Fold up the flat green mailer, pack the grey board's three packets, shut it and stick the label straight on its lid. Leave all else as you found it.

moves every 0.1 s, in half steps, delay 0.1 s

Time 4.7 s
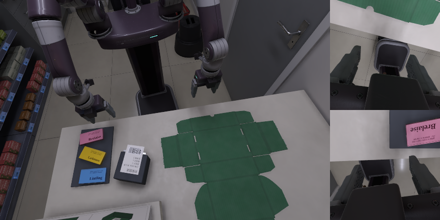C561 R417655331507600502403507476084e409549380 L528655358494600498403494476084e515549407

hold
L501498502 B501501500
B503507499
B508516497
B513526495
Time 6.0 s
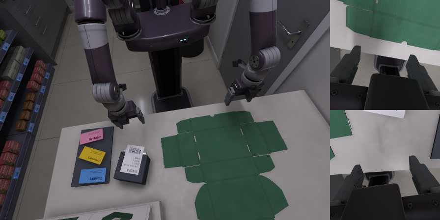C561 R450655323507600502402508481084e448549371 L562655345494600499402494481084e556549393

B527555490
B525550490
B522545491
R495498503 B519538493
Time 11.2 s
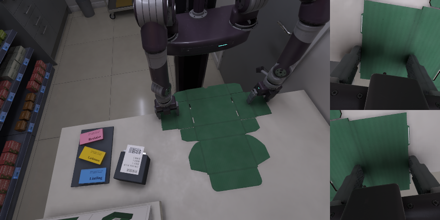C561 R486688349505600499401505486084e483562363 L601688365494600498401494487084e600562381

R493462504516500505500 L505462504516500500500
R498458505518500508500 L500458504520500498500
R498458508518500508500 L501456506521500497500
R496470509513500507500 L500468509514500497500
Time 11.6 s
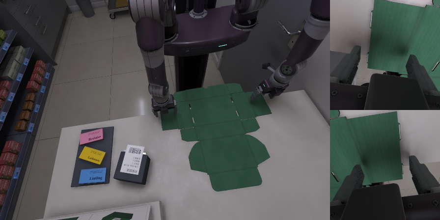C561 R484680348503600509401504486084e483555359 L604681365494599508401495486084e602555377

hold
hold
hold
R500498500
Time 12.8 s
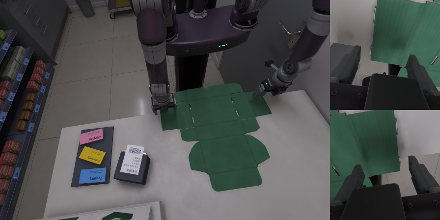C561 R483676349500599511401502488076e484552360 L605677365496599511401498486084e600552378

R488492495473510501500e495492507 L507490485469494489500e485492540
R488492495474510503492e494490506 L508488482469494489500
R491494496478508501500 L506488485473494492492
R494494497479506500500 L505490488477494495500
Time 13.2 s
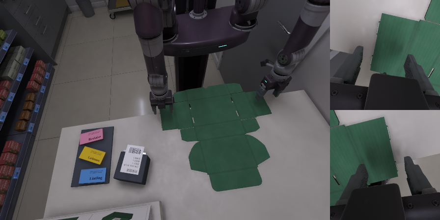C561 R481675347499600491400499495068e482549363 L607675361505599487402502480076e598550386

R494496497482506501500 L504494491479496495500
R494494497485506501500 L505494493481496494500
R495494498485506501500 L508492493480496493500
R493494499482506501500 L510492492480496493500
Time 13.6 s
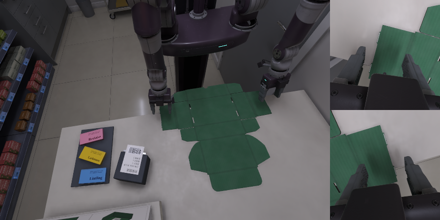C561 R479674346498597478400498500068e481548364 L608673359509595472403503476068e598550388

R492494498482506501500 L503492489479496495500
R492494498480506502492 L502490487477496496492
R485490493464512501500 L508484477456492490500
R477484492447516499489 L516476466434490488493
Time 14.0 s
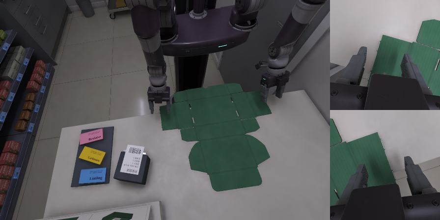C561 R478673345496593465400498505063e480550364 L609671356514589457404503473060e598551389

R487490514457500480500 L509476463446508505500
R506502540477476458500 L496488463470532523500
R515508553485462447493 L487496464481546533492
R519510560486456441500 L483496461483554539500
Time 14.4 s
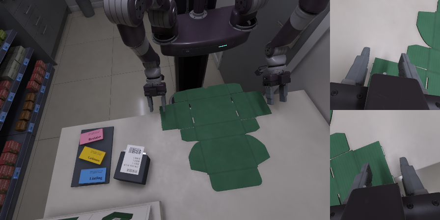C561 R476672348510580440401515503052e461560365 L610668347507568427403489480053e606559390

R520508566486452437500 L483494461483560544500
R522514570500454429500 L483496464499562544500
R524528569521460422500 L479498466521564543504
R526538564539464422500 L476500465541564537500
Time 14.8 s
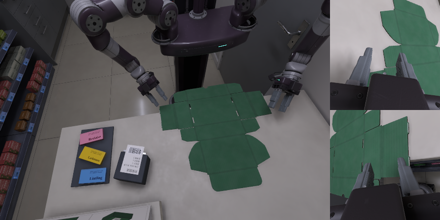C561 R480673359557560444419552474045e428575381 L606667339462556426409462518045e623567389

R527540558547466424489 L475500466553562530500
R529546548549466430500 L477498470556560527500
R532554537549464435500 L481494474554556523500
R526546527538470449500 L486494483542544518500
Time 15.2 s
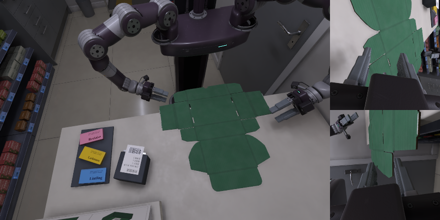C561 R486682373596520480476596484034e422602379 L600666331419555481442427536049e624578375

R515524515520484478500 L492498493521522509503
hold
R501500506
hold
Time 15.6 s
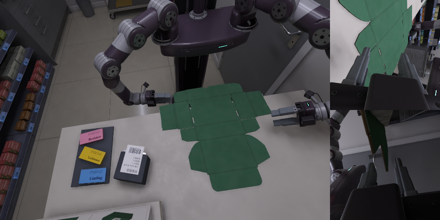C561 R490688376600500497500600501034e427620375 L599666328414549509455416531052e622592368

hold
hold
hold
hold
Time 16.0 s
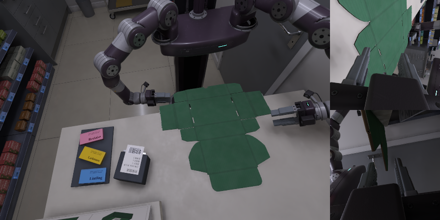C561 R490688376600500496500600501034e427620376 L598666328413549508455416531052e622593368

hold
R520498503499500498497
R540500506499500498496
R546500509 L501498502
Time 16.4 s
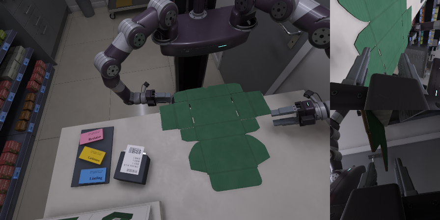C561 R490688376600500496500600500034e428620375 L598666328413549508455416531052e622592368

R543498508 L502498504
R533498507
R522498506498500501470
R511498503
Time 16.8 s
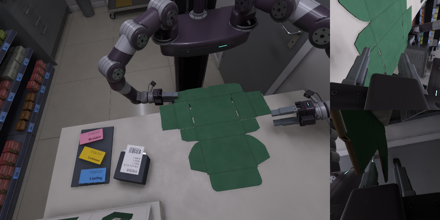C561 R500688377600499496501600500030e433621371 L599666328413549508455416531052e622592368

R504500503 L499496503499500498500
R501504502493502499500
R500512500480500497500
R499522498466500496500
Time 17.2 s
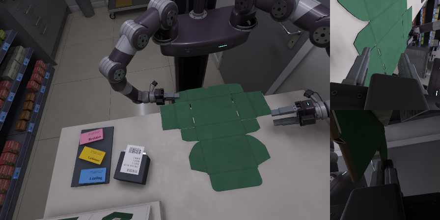C561 R502688378600500496500600499006e433622371 L599666328414550508455417531052e622591369

R501530497454500495500 L501498502
R502532495449500494500
R502528492454500495500 L496498505499502503500
R503520494467502498500 L474504512495510512500
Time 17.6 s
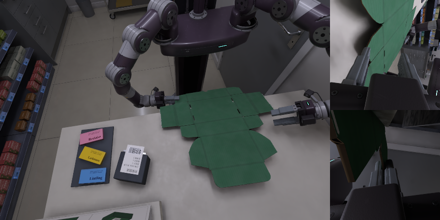C561 R502695377600493498506594466006e437631372 L599665328414550508455417531052e622591369

R503512496481502499500 L451510518494522522497
L439512522494526526500
R500500500498500501500 L441512521495524523500
L458510514497516515500
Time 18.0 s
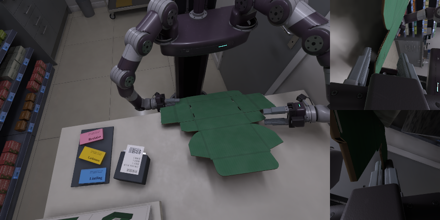C561 R502698375600491498507587451006e439635372 L589667332410538519471413540049e618599366

L475506509498506505460
L489502506500500500460
L497498504500498500480
hold
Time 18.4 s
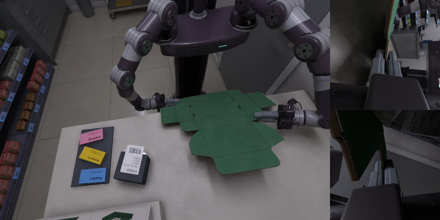C561 R502698375600491498507587451006e439635372 L583669333409533525480412543009e615603364

R501498502500500500518
hold
hold
hold
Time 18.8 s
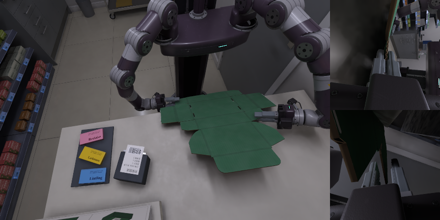C561 R502698375600492499506587451024e439635372 L583669333409533524480412543006e615603364

R492496502500500500504 L501498502
R447484504502500499500
R408464507504500500500
R424426519504500500500 L499498503
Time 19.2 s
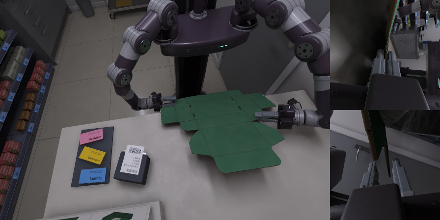C561 R495696376600491498506587452028e436633374 L583669333409533524480412543006e615603364

R463394520
R494404464502498499500
R510430401502498499503
R517444372500498500500
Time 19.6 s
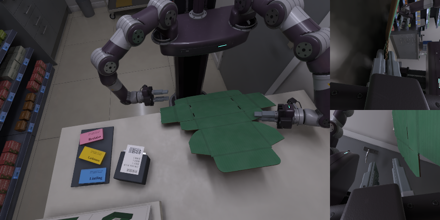C561 R488677371600492498506589454030e427614374 L583669334409533524480412543006e615603365

R517446368500496504508
R521448375504486528500
R529452382507476551509
R532452383508470561500
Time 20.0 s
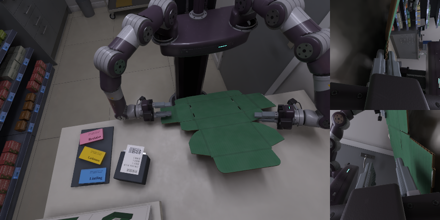C561 R491667346600502504500590456039e442599358 L583669333409533524480412543006e615603364

R530458383509470563504
R525492391507476551500
R524530410505482534500
R534534463502482508500
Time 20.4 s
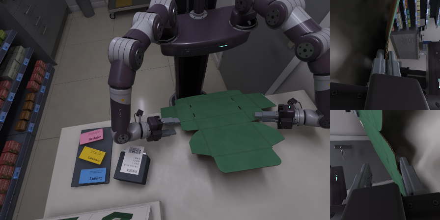C561 R498662319585545529469585458052e461585349 L583669333409533524480412543006e615603365

R548522513499478485500
R556514536499474473500
R554510537499476473497
R538508527500486484500
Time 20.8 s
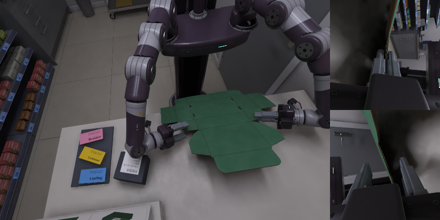C561 R508668320582536545486588454052e470599345 L583669333409533524480412543006e615602365

R521506518502496495460
R509502509499500498460
R502498504500500500480
R499498503500500500500
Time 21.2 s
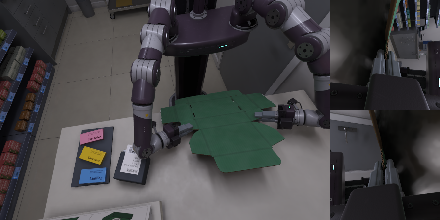C561 R512669323582532548492588454008e473603344 L583669333409533524480412543006e615602365

hold
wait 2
R499498503488492486500 L498498501484508513500
R497498504474484473500 L497498504467516523500
R498496508451488477500 L496496509447514511500
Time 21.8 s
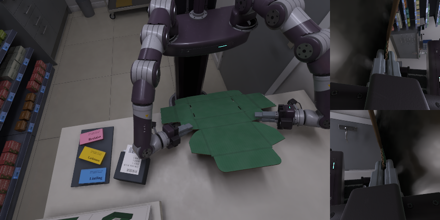C561 R512669323582531548494588453006e473605345 L583669333408532524481412544006e615605365

R495492516428496485500 L495492516427504496500
R494490526416500489500 L494492526416500489500
R494496531414500492500 L493494529414500488500
R495504532414500492500 L494500531411500487500
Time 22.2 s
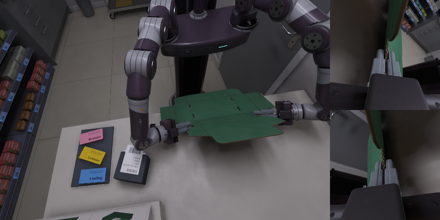C561 R511668326585539537512553416006e470590345 L582669336409539514489446584006e616591367

R493510533413496491500 L495508532412502489500
R494514531411480492500 L494514531412520489500
R496516525418464497500 L494516526418536483500
R498514517436458503500 L494516519437542480500
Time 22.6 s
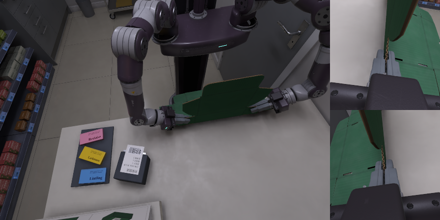C561 R510669333587548512519489403006e466577350 L581670343413547489493511599006e618580374

R501510511453462510500 L495510512455540477500
R502506508460464515500 L496508509463538474500
R503504510461464517500 L495506507466536475500
R506504511461464521500 L494506510468534470500
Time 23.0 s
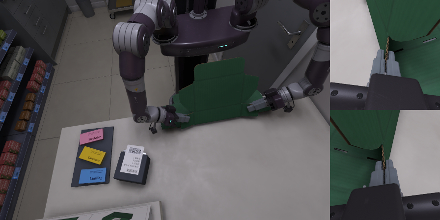C561 R510672335580558515547454424006e469574351 L580673346418557495526546585006e614577374

R508504510463466525500 L492506511470534466500
R508502511464466526500 L493506508470534466500
R508502511462466527500 L491506509468534463500
R514506513451462540500 L488510511462538448500
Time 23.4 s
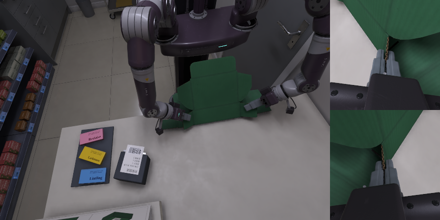C561 R511673337564575515573447456006e477565353 L579675348434575499558553562006e606568375

R517508518443460549500 L484512513458540436500
R513506520449470544500e573454538 L487510514460530444500
R508506519458482532500 L490510515467518461500
R505508518464488522500 L492510511470512471500
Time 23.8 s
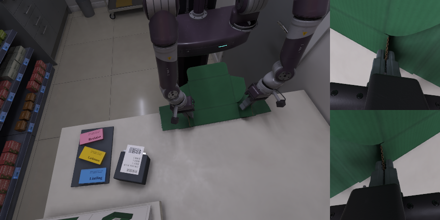C561 R514675340534594495594466496006e492554361 L576677350469594487590534528006e590558383

R503508519467494511500 L495510512469506481500
R499510519471498505500e499516553 L496512514471502489500e481540590
R498512517481498503500e502510508 L498516513480502493500e490532553
R498508501489500501500e503506496 L500514500487502498500e496520525
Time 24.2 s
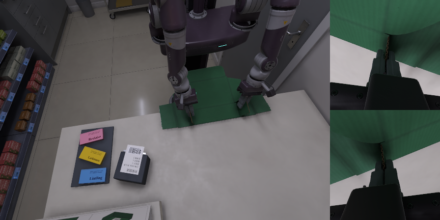C561 R515677344525593472597476509006e497556376 L575679352483593468596523518007e583562400

L502512499495502498500e500514512
L501512502
hold
hold
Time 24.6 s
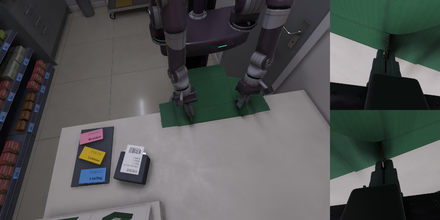C561 R514677344525591468597477510006e497556376 L575679352485592463596523517007e582563402

R501510502
R501514502
hold
R500512500504500500500 L501510502501502502500
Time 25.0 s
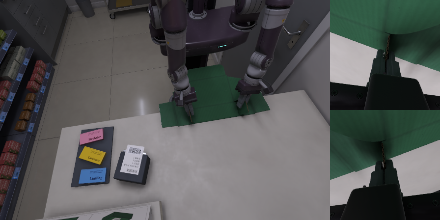C561 R514677344525591467597477510006e497557376 L575679352485592463596522517006e582563402

R500504496518502495500 L504502498513500511500
R500492491533504489500 L505496493526498518500
R498486483537506484500e491486455 L506490485531498524500e539472401
R494488481538510477500 L506490485530492534500
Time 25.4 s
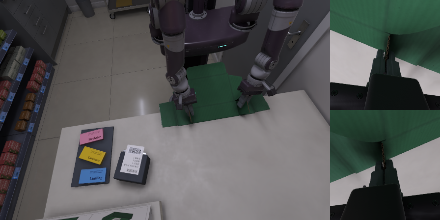C561 R514676343528593478596472505006e496554369 L576678352479594472594527521007e585559391

R489488483540516469500 L507490492529486541500
R489494488539520467500 L506490490530486543500
R491494487540520469500 L508490489530484543500
R490496485542526468500 L509492488531476545500
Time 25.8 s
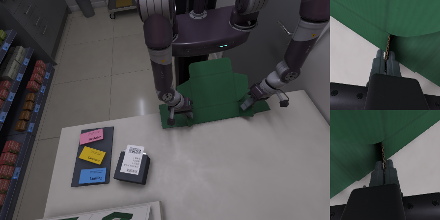C561 R513674338547588501588454485006e486556358 L577676348456589489581545539007e597559377

R490500485545532466500 L508492486533472548500
R491500484545534466500 L507492485533470548500
R492498486546536468500 L508492482532466546500
R494500489545540471500 L507492485530462543500
